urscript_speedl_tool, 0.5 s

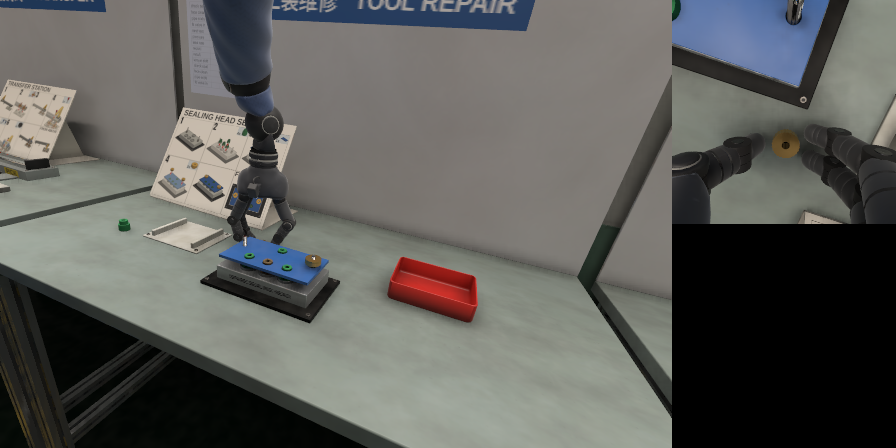R -138 328 669, 0 100 0, -99 0 12, 40, tips 0 -32 176, 15 31 178, -15 31 178. Base. Camera 351, 4 37 93, 99 -11 0

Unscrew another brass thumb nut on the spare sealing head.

speedl(in_tool([0.036, -0.038, -0.131, 0.00, 0.00, -0.32]), a=5)
rq_move(188)
set_thumb([0.000, 0.000, 0.000])
set_index([0.000, 0.000, 0.000])
set_middle([0.000, 0.000, 0.000])
set_base([0.000, 0.000, 0.000])
